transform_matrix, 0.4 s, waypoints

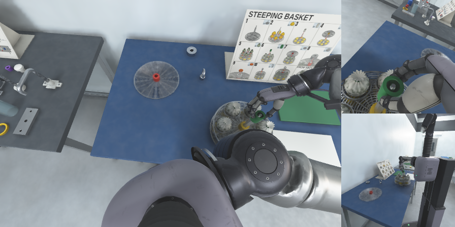R 152 -366 197, -36 27 -89, 63 77 -2, 25, tips 13 19 104, 20 57 106, 6 57 105, -9 36 47. Base. Head -24 67. Camera 102 -26 646, 36 -16 -92, -41 -91 0
matrix: -0.687 0.633 -0.357 0.152 0.571 0.774 0.273 -0.366 0.449 -0.016 -0.893 0.197; gripper: 0.025; thumb: 0.013 0.019 0.104; index: 0.020 0.057 0.106; middle: 0.006 0.057 0.105; ring: -0.009 0.036 0.047
base: 0.000 0.000 0.000
head: -0.418 1.171

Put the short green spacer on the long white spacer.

matrix: -0.688 0.633 -0.355 0.151 0.572 0.774 0.271 -0.366 0.447 -0.017 -0.895 0.140; gripper: 0.010; thumb: 0.015 0.036 0.100; index: 0.019 0.047 0.103; middle: 0.006 0.050 0.102
